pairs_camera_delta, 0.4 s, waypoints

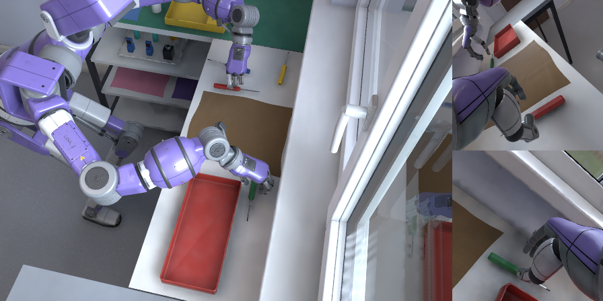R 81 92 1317, 4 56 83, 98 13 -14, 30, tips 15 25 124, 21 69 125, 4 69 125, -12 70 122. L 23 -229 1550, -1 55 84, 18 -82 54, 17, tips 17 -25 106, 17 -70 107, 6 -43 74, -9 -40 66. Camera 1970, 1 -55 -84

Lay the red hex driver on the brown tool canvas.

R: position x=+2 y=-7 z=+36 rotation rx=+0.0 ry=+0.1 rz=+0.0 grip=+1 thumb thumb_x=+0 thumb_y=+0 thumb_z=+0 index index_x=+0 index_y=+0 index_z=+0 middle middle_x=+0 middle_y=+0 middle_z=+0 ring ring_x=+0 ring_y=+0 ring_z=+0 | L: position x=-13 y=+14 z=+27 rotation rx=+0.0 ry=-0.3 rz=-0.4 grip=+1 thumb thumb_x=+1 thumb_y=+1 thumb_z=+0 index index_x=+0 index_y=+0 index_z=+0 middle middle_x=+0 middle_y=+0 middle_z=-1 ring ring_x=+0 ring_y=+0 ring_z=+0
